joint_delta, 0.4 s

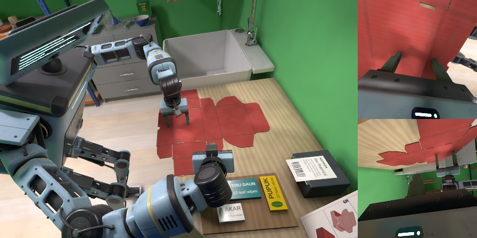R joints 98 42 -51 66 121 -76 108, 648 -226 921, 12 88 -47, -99 11 -6, 0. L joints 124 13 -98 87 91 -81 -16, 523 8 814, 1 -2 -100, -100 0 -1, 79. Torso joints 327. Base. Camera 597 -631 1460, -7 72 -69, 99 -3 -14

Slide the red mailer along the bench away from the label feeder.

R501499500498500499500500 L504501505499503495498501
